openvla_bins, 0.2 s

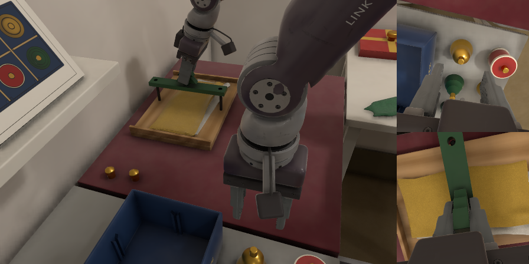R -33 -148 835, -24 67 70, 33 -62 71, 20. L 89 116 458, 6 76 64, 95 16 -28, 51. Base. Camera 533, -6 -76 -64

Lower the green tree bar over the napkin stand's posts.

129 141 140 128 128 128 0 128 128 128 128 128 128 138 128 128 128
